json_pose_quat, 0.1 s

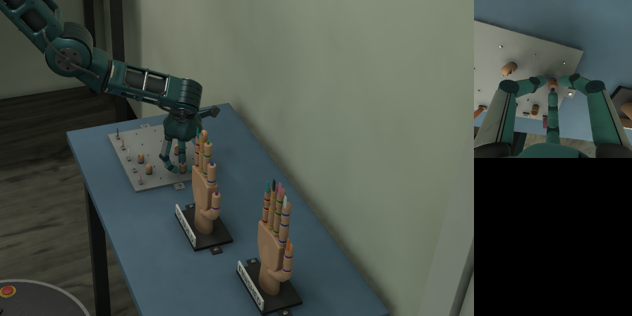R 445 235 31, 0 -1 -100, 39 -92 1, 27, tips 0 -22 152, 19 11 152, -19 11 152. Base. Camera 905 -1133 1088, -19 79 -58, 96 27 5
{"arm": {"position": [0.445, 0.235, 0.031], "rotation": [0.003, 0.980, 0.199, 0.000], "gripper": 0.027, "thumb": [0.000, -0.022, 0.152], "index": [0.019, 0.011, 0.152], "middle": [-0.019, 0.011, 0.152]}, "base": [0.000, 0.000, 0.000]}

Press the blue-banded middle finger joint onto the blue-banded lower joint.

{"arm": {"position": [0.444, 0.235, 0.031], "thumb": [0.000, -0.021, 0.151], "middle": [-0.018, 0.011, 0.152]}}
